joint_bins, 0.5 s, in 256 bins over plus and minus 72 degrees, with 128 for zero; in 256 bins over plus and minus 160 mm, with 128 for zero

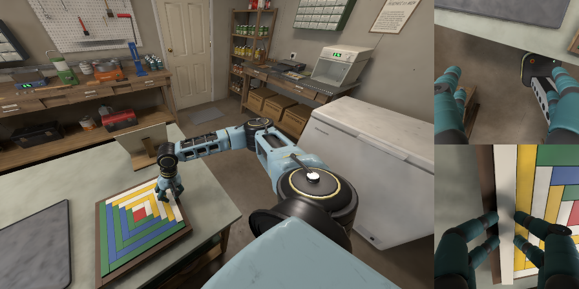R joints 69 49 -87 104 78 -70 -20, 463 -154 50, 5 19 -98, 26 95 19, 17, tips 19 -17 130, 19 16 131, -19 16 130, -19 -17 130. L joints 71 82 -46 108 -84 115 -64, 393 411 303, 0 0 -100, 0 -100 0, 112, tips 19 66 131, 19 -66 131, -19 -66 131, -19 66 131. Torso joints 725. Base. Head -47 42. Camera 110 -61 612, 50 -55 -67, -73 -68 0

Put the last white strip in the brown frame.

128 128 128 128 128 128 128 81 128 117 129 128 141 130 128 141 130 128 115 130 128 128 128 128 128 128 128 255 128 128 128 128 128 128 128 128 128 128 128 128 128 128 128 128 128 128
